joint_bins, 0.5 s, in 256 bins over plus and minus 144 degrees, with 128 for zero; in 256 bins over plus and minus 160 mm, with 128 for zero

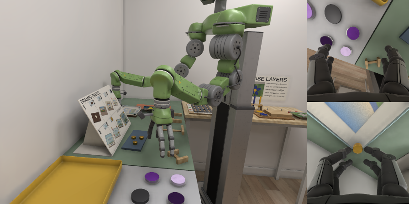R joints 17 27 25 46 144 118 6, 615 -347 51, 7 4 -100, -47 88 0, 30, tips 18 -23 147, 18 23 147, -18 23 146, -18 -22 146. L joints 31 -25 81 58 63 -151 132, 412 393 139, 0 0 -100, 17 -98 0, 126, tips 18 74 147, 18 -74 147, -18 -74 147, -18 74 147. Torso joints 729. Base. Camera 549 1036 478, -16 -95 -26, -99 15 4

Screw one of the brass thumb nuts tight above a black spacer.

128 127 134 122 127 131 74 61 128 128 128 128 128 128 128 128 128 128 128 128 128 128 128 128 128 128 128 255 128 128 128 128 128 128 128 128 128 128 128 128 128 128 128 128
